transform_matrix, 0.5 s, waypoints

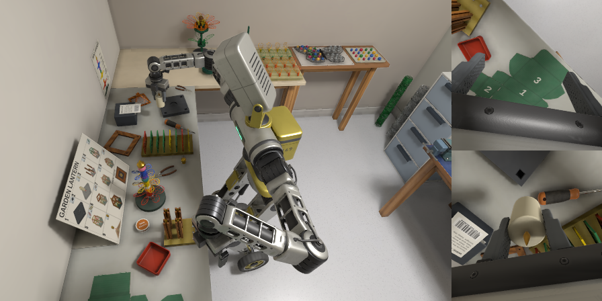R 372 -538 959, -1 1 -100, -83 56 1, 43. L 334 396 1141, 0 0 -100, -33 94 0, 110. Base. Camera 419 693 1925, -23 -61 -76, -96 29 5
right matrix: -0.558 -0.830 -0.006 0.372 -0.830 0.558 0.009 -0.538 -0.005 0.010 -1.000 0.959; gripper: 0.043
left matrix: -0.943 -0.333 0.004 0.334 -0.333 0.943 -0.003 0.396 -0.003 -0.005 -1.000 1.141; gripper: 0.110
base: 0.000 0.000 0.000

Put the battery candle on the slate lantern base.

right matrix: -0.490 -0.872 -0.004 0.309 -0.872 0.490 0.006 -0.616 -0.003 0.007 -1.000 0.906; gripper: 0.037
left matrix: -0.943 -0.333 0.004 0.334 -0.333 0.943 -0.003 0.396 -0.003 -0.004 -1.000 1.141
